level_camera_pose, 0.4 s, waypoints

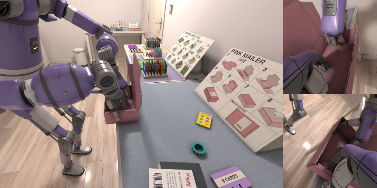R -88 397 412, 23 93 -27, -6 30 95, 21, tips 15 20 124, 21 56 126, 4 57 126, -12 57 122. L -118 410 560, -15 99 -1, -80 -12 59, 78, tips 15 -1 124, 21 -93 125, 4 -93 125, -13 -94 122. Base. Camera 1214, 2 56 83, 100 -3 0
R478599353523593473494530595021t500500500i500500500m500500500r500500500 L470602390485599499420488559078t500500500i500500500m500500500r500500500 B500500500

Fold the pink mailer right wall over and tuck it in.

R478600353523593472494530595004t501515498i499491498m500496498r500494499 L469606391479598502421482558081m499495502
